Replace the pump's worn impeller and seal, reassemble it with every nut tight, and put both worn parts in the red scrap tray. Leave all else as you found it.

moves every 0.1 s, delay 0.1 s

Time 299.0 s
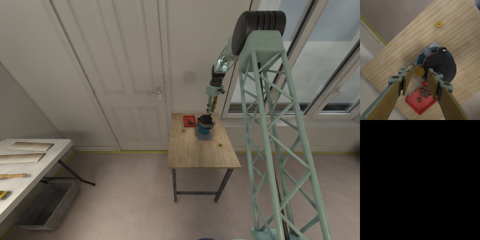C538 R567644473500600501427501432044e559502369

R521495448499461500500
R523499446499461500500
R522501446498461500500
R520504449498462500500
R519509454498462500500
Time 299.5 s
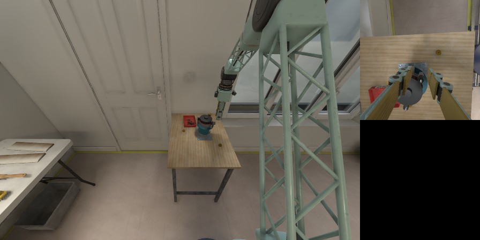C538 R577642447500600502487502401044e565485353

R517516460498461499500
R514524467498460499500
R510532474498460499500
R509539480498460499500
R506547488498461499500
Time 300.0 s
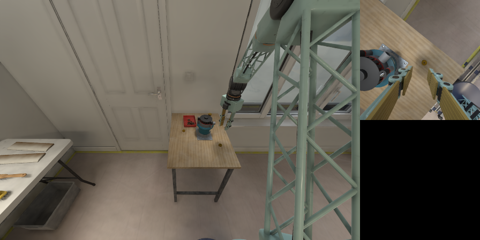C538 R585651428500600502555502416044e570480348

R502554495499461499500
R500558498499461500500
R499558499500461500500
R500551500501466500500
R500539500501473499500
